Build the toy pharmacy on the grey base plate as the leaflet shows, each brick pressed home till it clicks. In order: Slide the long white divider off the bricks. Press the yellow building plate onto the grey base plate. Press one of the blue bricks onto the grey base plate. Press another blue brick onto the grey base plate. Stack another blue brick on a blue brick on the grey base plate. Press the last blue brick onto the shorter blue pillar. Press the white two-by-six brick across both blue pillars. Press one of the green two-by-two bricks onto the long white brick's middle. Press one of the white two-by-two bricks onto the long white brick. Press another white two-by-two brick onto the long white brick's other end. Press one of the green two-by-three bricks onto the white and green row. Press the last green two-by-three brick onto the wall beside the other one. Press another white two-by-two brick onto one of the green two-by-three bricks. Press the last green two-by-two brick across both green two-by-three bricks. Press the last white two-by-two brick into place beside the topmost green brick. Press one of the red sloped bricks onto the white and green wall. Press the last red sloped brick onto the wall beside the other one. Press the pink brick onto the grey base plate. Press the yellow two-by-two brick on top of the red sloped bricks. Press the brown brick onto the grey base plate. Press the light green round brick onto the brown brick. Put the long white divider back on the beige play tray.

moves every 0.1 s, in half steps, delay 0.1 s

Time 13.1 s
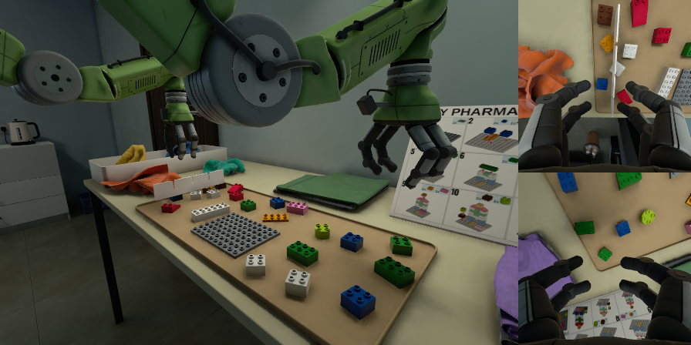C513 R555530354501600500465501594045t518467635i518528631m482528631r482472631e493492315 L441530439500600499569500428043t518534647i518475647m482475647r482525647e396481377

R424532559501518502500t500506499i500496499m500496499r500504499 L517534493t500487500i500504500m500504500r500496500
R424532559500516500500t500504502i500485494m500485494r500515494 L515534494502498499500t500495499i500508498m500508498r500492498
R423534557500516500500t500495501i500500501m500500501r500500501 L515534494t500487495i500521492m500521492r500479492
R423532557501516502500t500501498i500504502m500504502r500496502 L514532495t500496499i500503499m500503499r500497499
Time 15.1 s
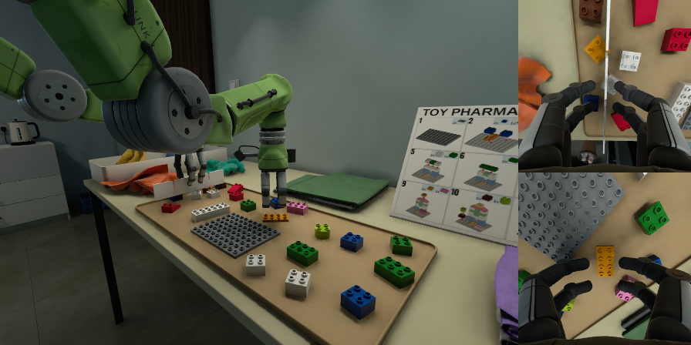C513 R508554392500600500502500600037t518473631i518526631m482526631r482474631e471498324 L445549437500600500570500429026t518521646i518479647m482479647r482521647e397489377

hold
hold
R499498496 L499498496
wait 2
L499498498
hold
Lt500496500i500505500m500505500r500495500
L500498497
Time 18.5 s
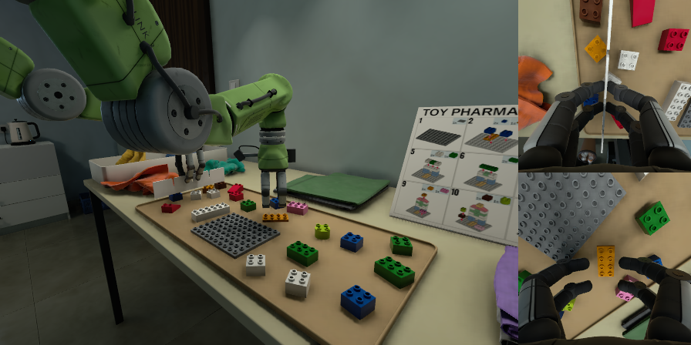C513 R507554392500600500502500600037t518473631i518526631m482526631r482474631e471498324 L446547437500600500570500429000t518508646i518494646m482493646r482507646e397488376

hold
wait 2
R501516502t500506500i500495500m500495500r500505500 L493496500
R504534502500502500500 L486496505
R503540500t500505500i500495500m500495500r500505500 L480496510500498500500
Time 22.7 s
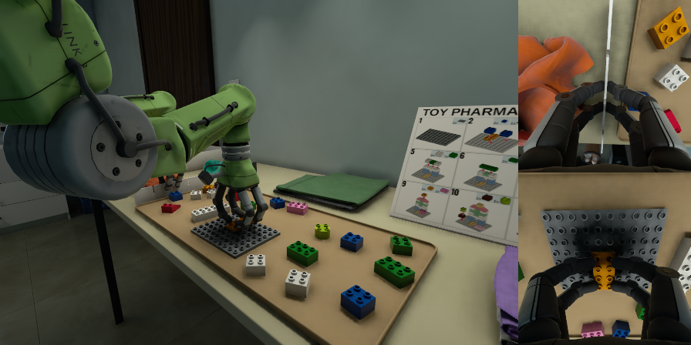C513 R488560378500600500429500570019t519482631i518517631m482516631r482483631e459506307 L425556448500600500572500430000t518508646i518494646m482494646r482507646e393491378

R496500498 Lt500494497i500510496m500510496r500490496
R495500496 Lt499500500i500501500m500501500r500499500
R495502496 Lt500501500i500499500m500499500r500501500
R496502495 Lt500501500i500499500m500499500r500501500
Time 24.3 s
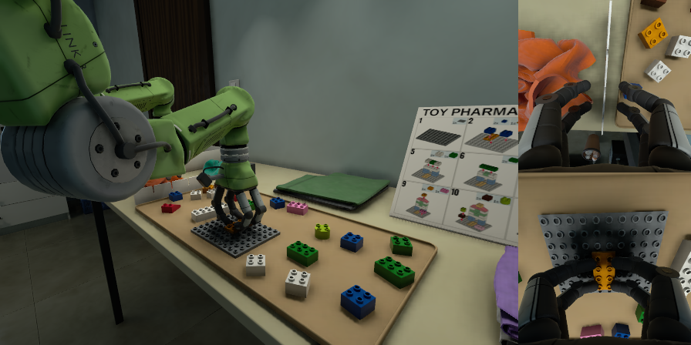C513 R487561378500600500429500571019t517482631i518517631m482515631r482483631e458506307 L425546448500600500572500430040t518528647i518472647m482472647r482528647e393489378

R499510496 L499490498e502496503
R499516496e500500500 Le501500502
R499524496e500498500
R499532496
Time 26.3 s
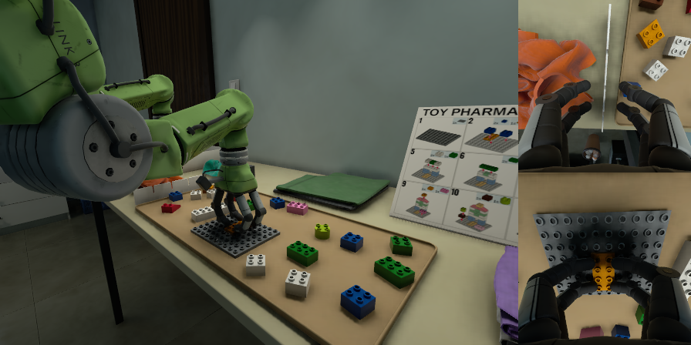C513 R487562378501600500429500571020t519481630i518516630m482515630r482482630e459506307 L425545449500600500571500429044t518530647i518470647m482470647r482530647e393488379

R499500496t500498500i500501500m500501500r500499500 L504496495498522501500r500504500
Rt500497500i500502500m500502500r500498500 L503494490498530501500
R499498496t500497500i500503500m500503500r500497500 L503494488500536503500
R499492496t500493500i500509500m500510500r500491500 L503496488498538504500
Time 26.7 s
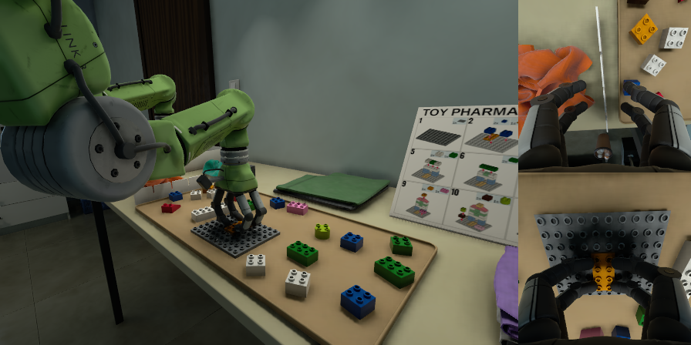C513 R487562378500600499429500571023t519478630i518518630m482516630r482481630e458506306 L426544448499600499557500418053t518535647i518465647m482466647r482534647e394488379

R500482497t500491501i500512500m500513500r500489500 L503498488498540504500
R502470499t500494501 L504500489498540504500
R500464500i500505501 L504502489500538503500
R499468498 L503504490500538503500
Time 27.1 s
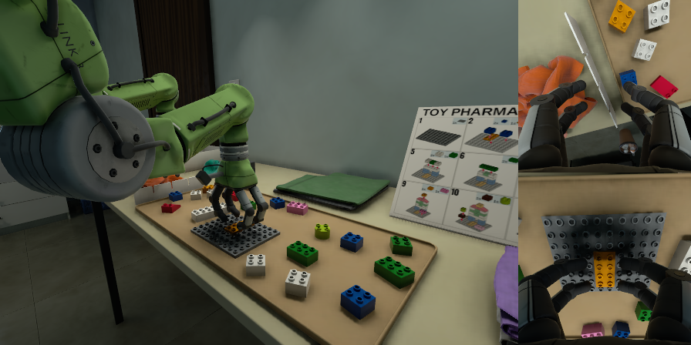C513 R487558378500600500429500571043t519470631i518529630m482528630r482471630e459506307 L427544446496600499531500405053t518535647i518465647m482465647r482534647e394489378

R499480498 L503504488500538503500
R499490498 L504504489500540503500
L504504489500540503500
Re501498502 L504504489500538503500e501514494
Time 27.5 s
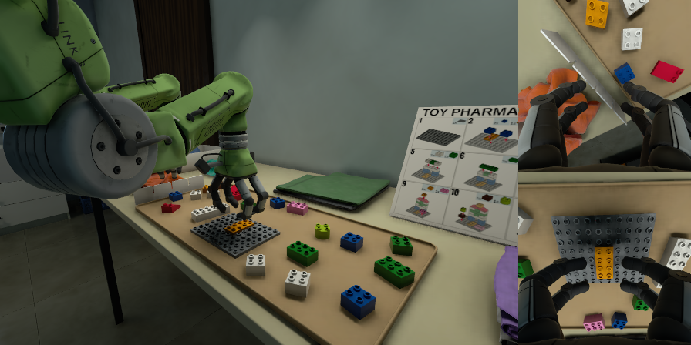C513 R487554378500600500429500571044t519470631i518530631m482530630r482470630e459505307 L428545444494600500503500400053t518535647i518465647m482465647r482534647e394490377

L503504488500538503500
R500500497 L503506488501538504500
L503506488501540504500
L504504489501540504500
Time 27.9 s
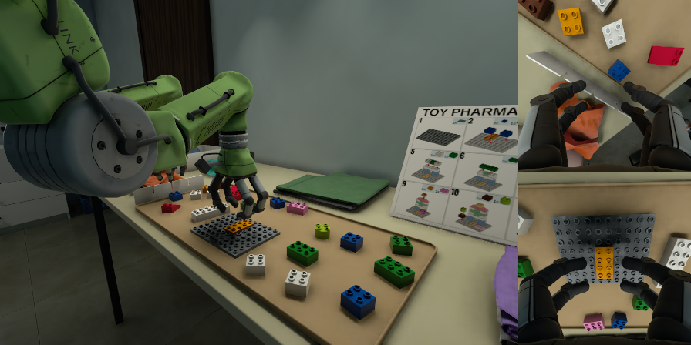C513 R487554378500600500429500571044t519470631i518530631m482530630r482470630e459505307 L429546442491600502476500403053t518535647i518465647m482465647r482534647e394493375

L503504488501538502500
L503506490501538502500
L503508488502538503500
L504508489502538503500
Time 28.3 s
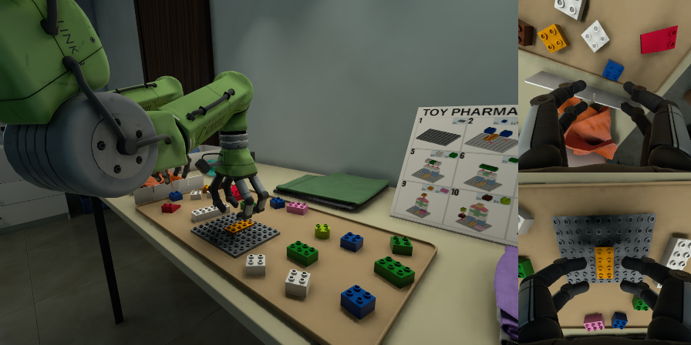C513 R487554378500600500429500571044t519470631i518530631m482530630r482470630e459505307 L429548440490599506449500414053t518535647i518465647m482465647r482534647e393494372

L502510489501536502500
L501514492501530502500
L501514492501524502500
L502512493501516502500
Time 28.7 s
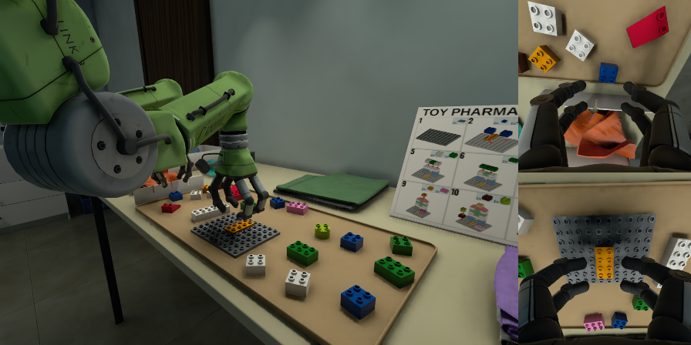C513 R487554378500600500429500571044t519470631i518530631m482530630r482470630e459505307 L430550439490599509430500428053t518535647i518465647m482465647r482535647e391496370

L501508494501510502500
L500504497
hold
hold
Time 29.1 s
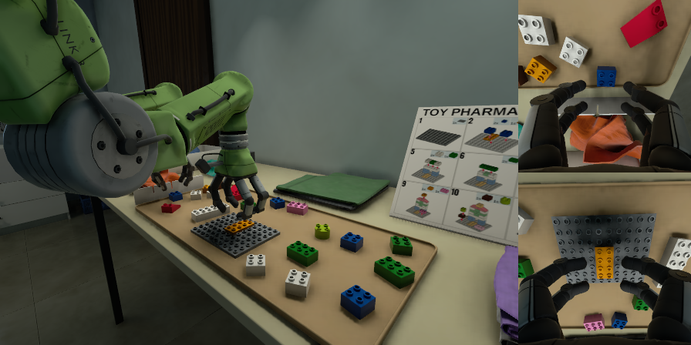C513 R487554378500600500429500571044t519470631i518530631m482530630r482470630e459505307 L430552438490599510426500433053t518535647i518465647m482465647r482535647e391497370

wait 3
L496498495
L495496494
hold
hold
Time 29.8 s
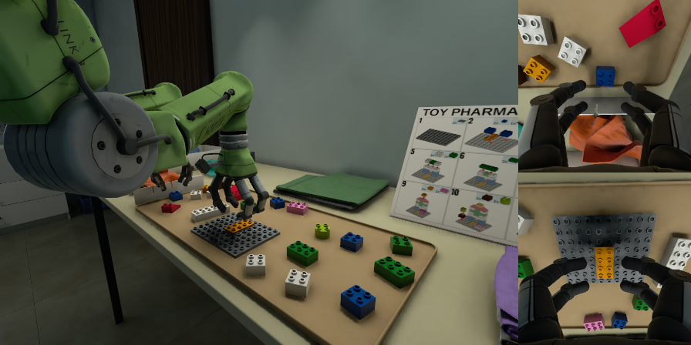C513 R487554378500600500429500571044t519470631i518530631m482530630r482470630e459505307 L430551438490599510426500433053t518535647i518465647m482465647r482535647e391496369

hold
Rt500499501i500501501m500501502r500499501
Rt500492508i500509508m500509509r500492508
Rt500478515i500524515m500524516r500477516
Rt500468514i500535514m500535514r500465514
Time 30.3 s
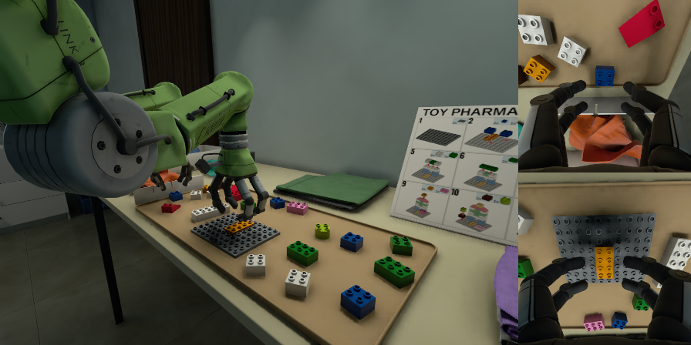C513 R487554378500600500429500571065t519459640i518541640m482541640r482459640e459505307 L430551438490599510426500433053t518535647i518465647m482465647r482535647e391496369

Rt500468506i500529507m500529507r500471507
Ri500520501m500520501r500480501
Rt500490498m500509499
hold
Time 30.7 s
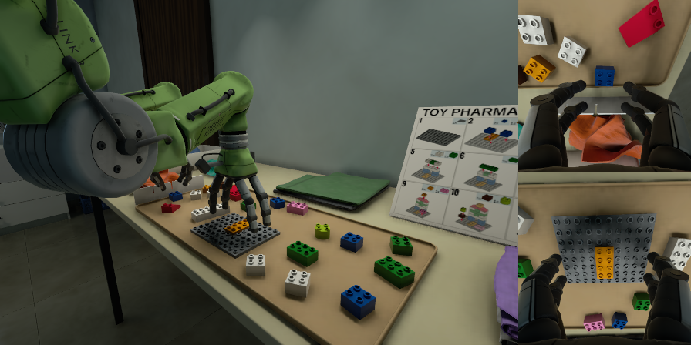C513 R487554378500600500429500571126t519428647i518573647m482574647r482426647e459505307 L430551438490599510426500433053t518535647i518465647m482465647r482535647e391496369

hold
hold
R509498496t500510501i500495500m500496500r500505500 L499512498500502500500t500495500i500504500m500504500r500495500
R521496492503500500500t500514501i500490500m500490500r500510500 L500526500i500505500m500505500
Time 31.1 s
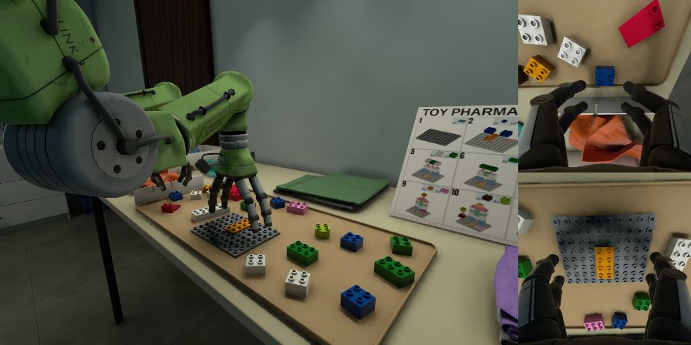C513 R487554377500600500429500571126t519429647i518573647m482573647r482427647e459505307 L430552438490599510425500433052t518533647i518466647m482466647r482534647e391497369

R542496486503500498500i500489500m500488500r500511500 L500530500502502499500t500495500i500505500m500505500r500495500
R563494481503500498500t500507499i500489499m500489499r500510499 L499526498502502499500t500495500i500505500m500505500r500495500
R584492475505500496500t500504499i500489499m500489499r500510499 L499516498t500495500i500505500m500505500r500495500
R597490473504500495500t500504500i500489500m500489500r500511500 L499510498t500495500i500505500m500505500r500495500
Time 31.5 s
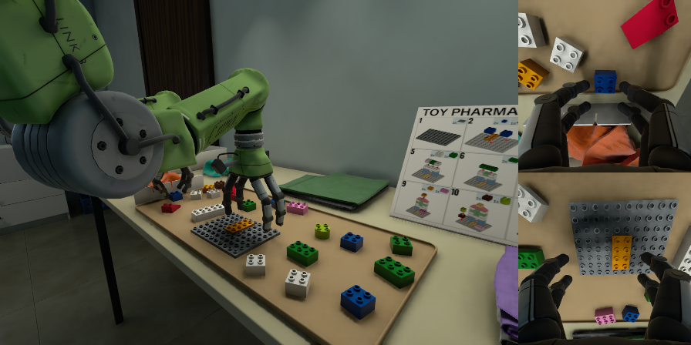C513 R500553374501600503429499571099t519442647i518557647m482557646r482442647e462505307 L430558438491599511425500434038t518526647i518472647m482472647r482527647e390498369

R603490468505500494500t500505500i500488500m500487500r500512500 Lt500495500i500505500m500505500r500495500
R606488469505498494500t500507500i500487500m500487500r500512500 Lt500495500i500505500m500505500r500495500
R606488469505498494500t500508500i500488500m500488500r500512500 Lt500495500i500505500m500505500r500495500
R605488470504500492500t500508500i500489500m500489500r500512500 Lt500499500i500501500m500505500r500495500
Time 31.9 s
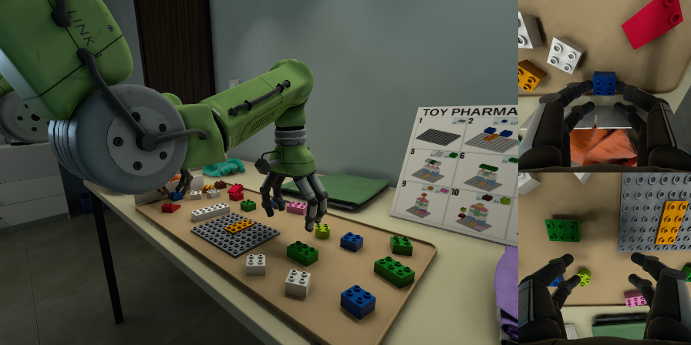C513 R522551368504600506428499570077t519450647i518543646m482542646r482456647e469503308 L430558438491599511425500434029t518521647i518476647m482478647r482521647e390498368

R600490471504500492500t500508500i500495500m500495500r500505500 Lm500505500r500495500
R594490473504500495500t500509500i500496500m500496500r500505500 Lm500505500r500495500
R578496477504500495500t500509500 Lm500505500r500495500
R561500482504500495500t500505500i500498500 Lm500505500r500495500
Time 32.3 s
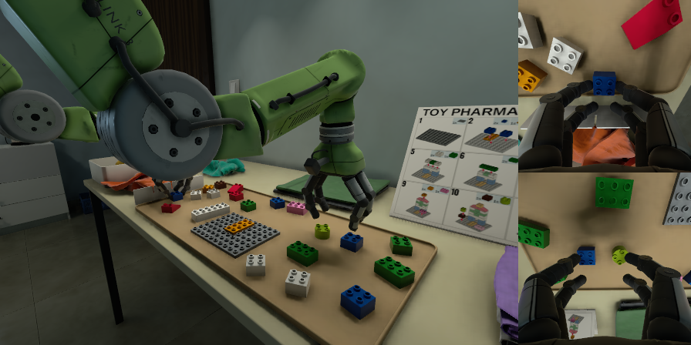C513 R542550363508599509428499570059t519461647i518536647m482536646r482464647e478501310 L430558438491599511425500434030t518522647i518476647m482484647r482516647e390498368

R536508488t500501500 L499500498m500505500r500495500
R518510494t500504499i500491499m500492499r500508499 Lm500505500r500494500
R505510496t500502500i500499500m500499500r500501500 Lm500505500r500494500
Rm500501500r500499500 Lm500505500r500494500
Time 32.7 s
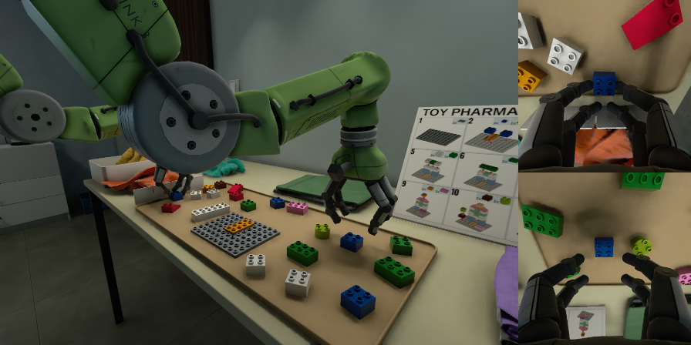C513 R547552362509599510428500570050t519465646i518531646m482531646r482468646e480500310 L430559438491599511425500434030t518522647i518476647m482490647r482509647e390498368

Lm500506500r500495500
R497498500i500502500 Lt500492498i500511497m500509496r500491496
Lt500479491i500530487m500526484r500474483
Lt500468483i500544474m500539469r500461468
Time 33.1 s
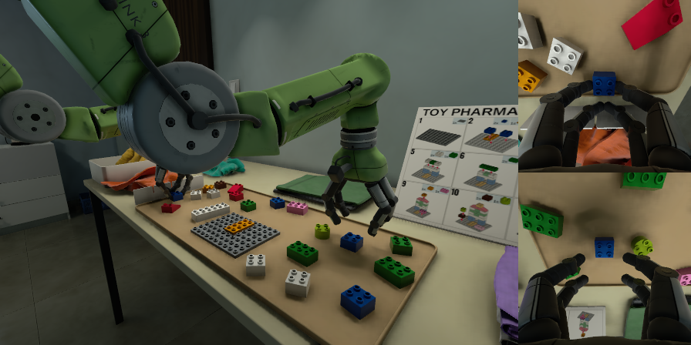C513 R547552362509599510428500570054t519465647i518535647m482534646r482466647e480500310 L430559438491599511425500434026t518520647i518478646m482494646r482505646e390498368

Lt500465480i500547470m500541465r500458464
L499496498i500547470m500541465
L499488498m500541466
L502478496i500548470
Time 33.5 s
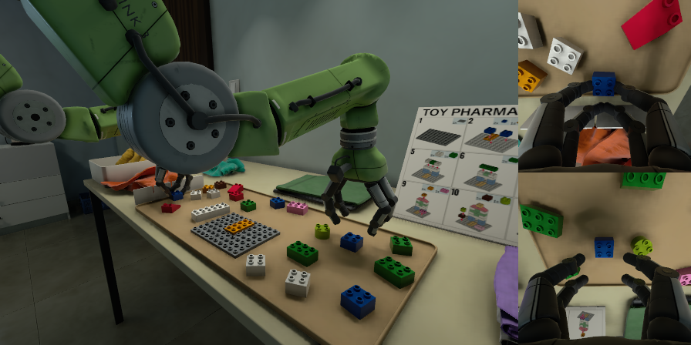C513 R547552362509599510428500570054t519465647i518535647m482534646r482466647e480500310 L430558438491599511425500434024t518518646i518478646m482495645r482504645e390498368

L512466486
L523460471
L539466452500498500500
L555480432
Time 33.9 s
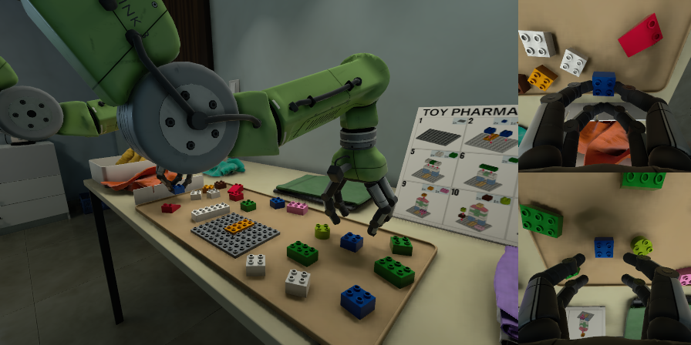C513 R547552362509599510428500570054t519465647i518535647m482534646r482466647e480500310 L435551432491599511425500434024t518518646i518478646m482495645r482504645e390496367

L563492421497496500500
L564498415
L564498411499496498500
L562498409
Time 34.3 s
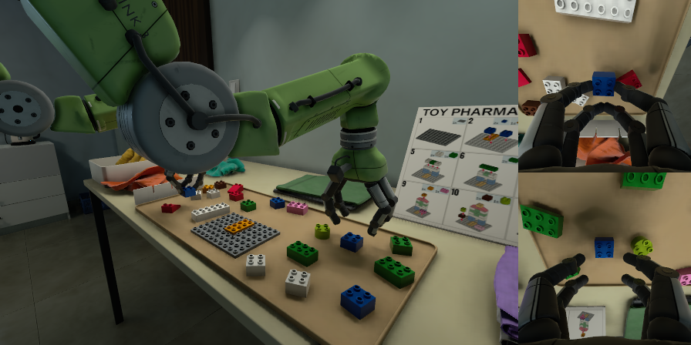C513 R547552362509599510428500570054t519465647i518535647m482534646r482466647e480500310 L448550415490599511426500432024t518518646i518478646m482495645r482504645e390494365

L560498409499498498500
L558500407497496500500
L557500406e524496499
L556498407499496498500e529498499
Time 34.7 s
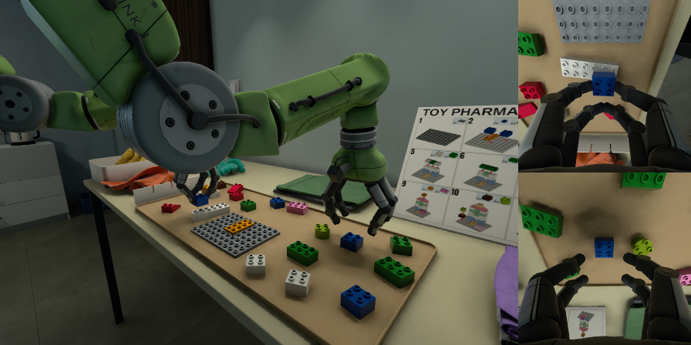C513 R547552362509599510428500570054t519465647i518535647m482534646r482466647e480500310 L461550396490599510428500431024t518518646i518478646m482495645r482504645e394492365

L549498414e529496496
L541500425499498498500e529494496
L527514443
L517524463
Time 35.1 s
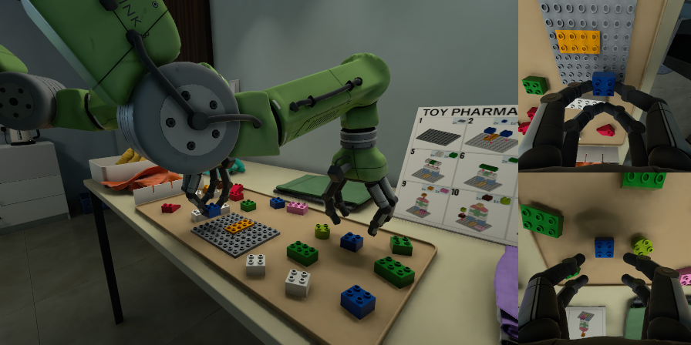C513 R547552362509599510428500570054t519465647i518535647m482534646r482466647e480500310 L469550381490599511429500430024t518518646i518478646m482495645r482504645e399492364

L507524482
L501516494499498498500
L499510498
L497506500
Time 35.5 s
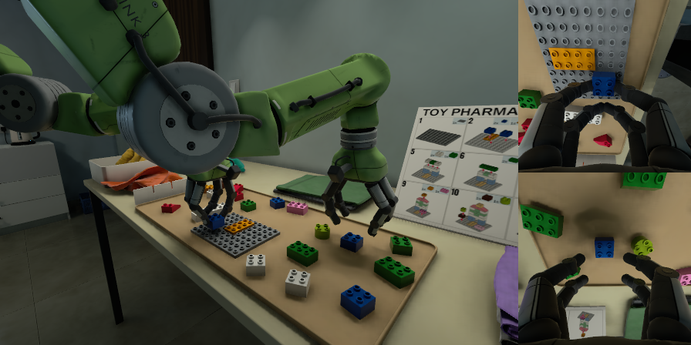C513 R547552362509599510428500570054t519465647i518535647m482534646r482466647e480500310 L471554378490599510429500429024t518518646i518478646m482495645r482504645e400493364

hold
L498500501
hold
hold
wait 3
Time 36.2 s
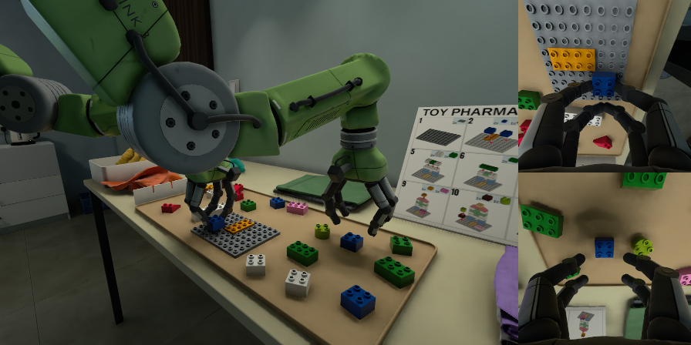C513 R547552362509599510428500570054t519465647i518535647m482534646r482466647e480500310 L470555378490599510429500429024t518518646i518478646m482495645r482504645e400493364

hold
hold
R497498500 L497500500
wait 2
R498498501
hold
R497500500t500503500i500497500m500498500r500503500
R496512498500502500500t500505500i500495500m500495500r500505500 L496500498
R495524496t500505500i500495500r500505500 L494502499500498500500
R495528496500502500500t500505500i500495500m500495500r500505500 L494502499
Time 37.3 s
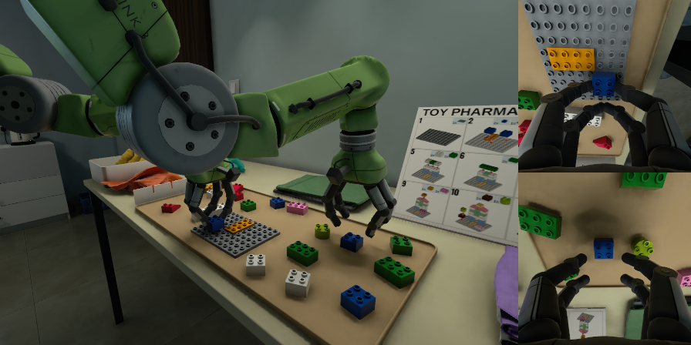C513 R547554362509599510429500570046t519469647i518531647m482531646r482469647e480500309 L470555378490599510430500429024t518518646i518478646m482495645r482504645e399493364

R498524497t500505500i500495500m500496500r500505500 L494504499
R499516498t500505500i500495500m500495500r500505500 L496506498
R499510498t500505500i500495500m500496500r500505500 L497506500
Rt500505500i500495500m500496500r500505500 L497502500
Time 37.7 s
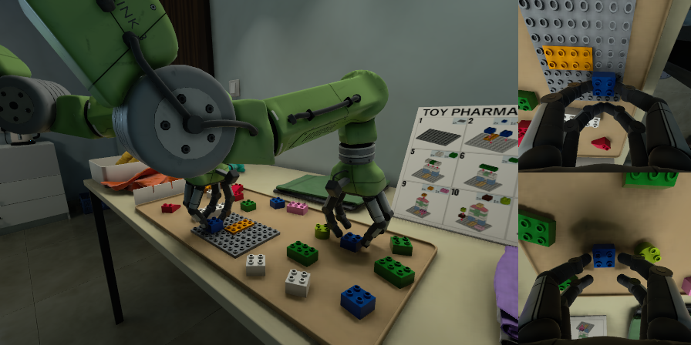C513 R547558361509599510429500571034t519475647i518525647m482526646r482475647e479501309 L470556378490599510430500429024t518518646i518478646m482495645r482504645e399493364

Rt500505500i500495500m500496500r500505500 L496500498
Rt500505500i500495500m500496500r500505500 L498500497
Rt500500499i500500499m500496500r500505500 L500500497
Rt500500499i500500499m500496500r500505500 L502500499
